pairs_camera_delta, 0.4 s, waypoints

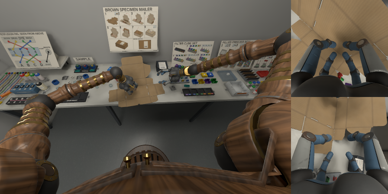R 147 -176 894, -74 8 66, 29 -86 43, 76, tips 0 -47 179, 48 0 179, 0 48 178, -48 0 179. L -129 -79 898, 22 28 93, 11 95 -31, 37, tips 0 28 179, 28 0 179, 0 -28 178, -28 0 178. Base. Head -8 56. Camera 762, 0 -56 -83

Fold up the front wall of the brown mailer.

R: position x=+4 y=+39 z=-18 rotation rx=-10.8 ry=+8.5 rz=+6.5 grip=-2 thumb thumb_x=+0 thumb_y=+0 thumb_z=+0 index index_x=+0 index_y=+0 index_z=+0 middle middle_x=+0 middle_y=-1 middle_z=+0 ring ring_x=+1 ring_y=+0 ring_z=+0 | L: position x=+3 y=-13 z=+14 rotation rx=-5.0 ry=+3.0 rz=+15.5 grip=-4 thumb thumb_x=+0 thumb_y=-1 thumb_z=+0 index index_x=-1 index_y=+0 index_z=+0 middle middle_x=+0 middle_y=+1 middle_z=+0 ring ring_x=+0 ring_y=+0 ring_z=+0 | base forward=+0 left=+0 turn_left=+0.0
